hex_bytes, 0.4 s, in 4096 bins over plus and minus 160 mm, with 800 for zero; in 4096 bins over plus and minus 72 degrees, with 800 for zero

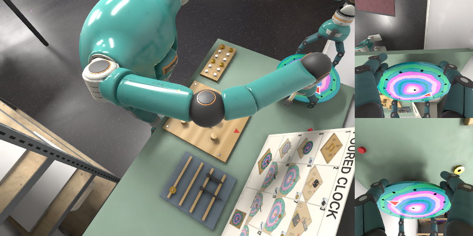R 350 686 386, 18 97 18, -79 3 61, 111, tips 0 -64 145, 12 63 147, -12 64 146. L 473 681 551, -12 98 -19, 80 -2 -60, 111, tips 0 65 146, 12 -63 147, -12 -64 147. Base. Camera 1594, -9 90 42, 100 10 0

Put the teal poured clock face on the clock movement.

8E389B61C7E77E77A52388008008008008008008007F48056466D86B17E581A79D258800800800800800800800810805800800800
